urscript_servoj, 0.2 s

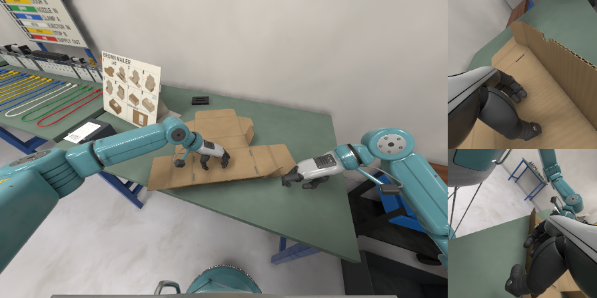R joints 25 49 -10 121 96 -87 -49, 377 -210 894, 0 17 -98, 0 98 17, 22, tips 17 21 106, 17 72 108, 6 43 74. L joints 74 30 -79 91 81 -53 -23, 505 36 818, 1 0 -100, -21 98 0, 52, tips 15 -14 125, 21 -80 125, 4 -80 125. Torso joints 250. Base. Head 0 49. Camera 168 0 1302, 66 0 -75, 0 -100 0
servoj([0.4411, 0.8467, -0.1717, 2.1060, 1.6718, -1.5203, -0.8638]) # right
rq_move(197) # right
set_thumb([0.017, 0.021, 0.106]) # right
set_index([0.017, 0.072, 0.108]) # right
set_middle([0.006, 0.043, 0.074]) # right
servoj([1.2958, 0.5257, -1.3797, 1.5936, 1.4151, -0.9233, -0.4015]) # left
rq_move(118) # left
set_thumb([0.015, -0.014, 0.125]) # left
set_index([0.021, -0.080, 0.125]) # left
set_middle([0.004, -0.080, 0.125]) # left
set_torso([0.250])
set_base([0.000, 0.000, 0.0000])
set_head([0.0017, 0.8493])

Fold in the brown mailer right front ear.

servoj([0.4441, 0.8459, -0.1726, 2.1023, 1.6728, -1.5216, -0.8649]) # right
rq_move(196) # right
set_thumb([0.016, 0.022, 0.106]) # right
set_index([0.016, 0.072, 0.108]) # right
set_middle([0.006, 0.044, 0.075]) # right
servoj([1.2788, 0.5224, -1.3845, 1.5777, 1.4342, -0.9188, -0.4492]) # left
rq_move(158) # left
set_thumb([0.017, -0.018, 0.125]) # left
set_middle([0.004, -0.081, 0.126]) # left
set_base([0.003, -0.013, 0.0251])
